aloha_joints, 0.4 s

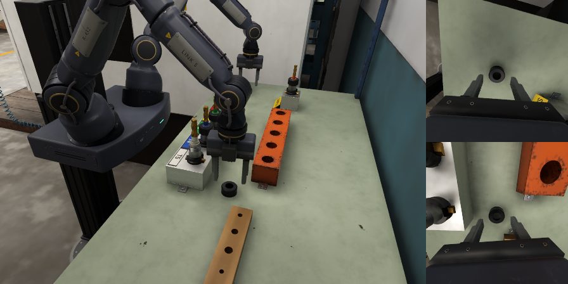R joints -21 43 -28 93 -2 47 -97, 509 -207 904, 1 -1 -100, 99 14 0, 61. L joints 30 27 -7 94 -18 48 73, 405 477 902, 0 0 -100, 99 14 0, 61. Torso joints 529. Base. Camera 648 -771 1369, -26 81 -53, 95 32 1
[0.526, 0.478, -0.120, 1.643, -0.309, 0.840, 1.271, 0.56, -0.369, 0.754, -0.497, 1.622, -0.036, 0.819, -1.689, 0.55, 0.529, 0.000, 0.000, 0.000]

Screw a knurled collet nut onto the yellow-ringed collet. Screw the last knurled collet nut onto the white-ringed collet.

[0.526, 0.482, -0.121, 1.644, -0.310, 0.835, 1.272, 0.56, -0.368, 0.760, -0.497, 1.625, -0.035, 0.808, -1.685, 0.55, 0.529, 0.000, 0.000, 0.000]
